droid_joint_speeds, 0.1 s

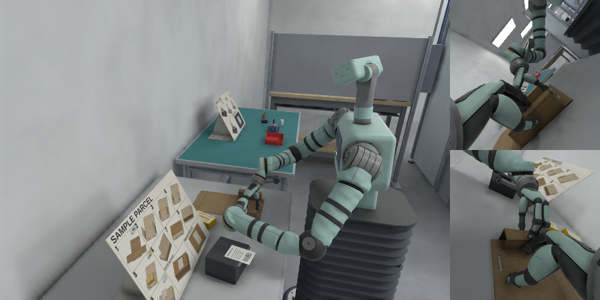R joints 44 22 -54 100 58 -72 50, 414 65 16, -12 18 -98, 71 70 4, 48, tips 14 8 105, 15 66 105, 3 70 105. L joints 25 35 -23 85 136 -80 -59, 434 115 38, 1 -62 -79, -1 79 -62, 21, tips 13 -20 105, 18 -56 105, 3 -52 104. Torso joints 289. Base. Camera 263 1248 787, 21 -90 -38, -97 -23 2

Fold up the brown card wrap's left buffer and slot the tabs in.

[-0.04, 0.01, 0.02, 0.00, -0.03, 0.06, -0.02, 0.34, 0.000, 0.000, 0.000, 0.000, 0.000, 0.000, 0.000, 0.000, 0.000, -0.01, -0.01, 0.00, -0.02, 0.00, 0.00, -0.02, 0.78, -0.006, -0.013, -0.001, 0.000, 0.000, 0.000, 0.000, -0.011, 0.005, 0.000, 0.000, 0.000, 0.00]
